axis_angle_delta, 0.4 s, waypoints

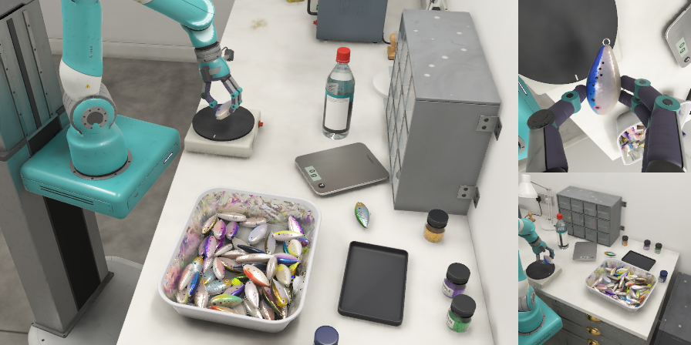R 314 175 130, 31 -9 -95, 95 0 32, 30, tips 0 -24 122, 10 21 123, -10 20 123. Camera 844 -917 936, -29 71 -64, 93 38 0

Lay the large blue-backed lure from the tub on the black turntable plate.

position: -3.1 4.4 -4.0; rotation: 0.05 0.93 -0.37 9.5; gripper: 1.5; thumb: 0.0 1.6 -0.5; index: 0.0 -1.2 -0.4; middle: 0.0 -1.2 -0.4
